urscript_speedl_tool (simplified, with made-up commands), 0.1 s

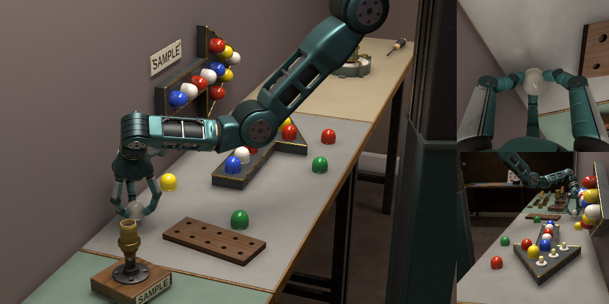R -220 844 1579, -1 100 4, 29 5 -96, 34, tips 0 -23 151, 24 14 152, -22 12 152. Base. Camera 887, 0 41 91, 100 0 0

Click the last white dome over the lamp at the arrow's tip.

speedl(in_tool([0.172, -0.161, -0.031, 0.00, 0.00, 0.19]), a=5)
rq_move(222)
set_thumb([0.000, 0.000, 0.000])
set_index([0.000, 0.000, 0.000])
set_middle([0.000, 0.000, 0.000])
set_base([0.000, 0.000, 0.00])
